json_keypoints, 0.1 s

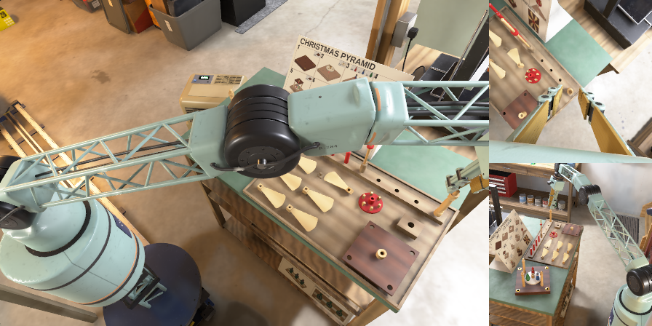R 784 -805 202, 19 15 -97, 61 -79 0, 44. Base. Camera 194 -720 903, 36 47 -81, 66 -74 -13
{"arm": {"points": [761.4, -823.2, 318.9, 764.6, -780.0, 202.5, 803.8, -830.6, 202.4]}, "base": [0.0, 0.0, 0.000]}

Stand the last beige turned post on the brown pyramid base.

{"arm": {"points": [761.4, -823.0, 308.9, 764.6, -780.0, 192.5, 803.8, -830.6, 192.5]}, "base": [0.0, 0.1, 0.000]}
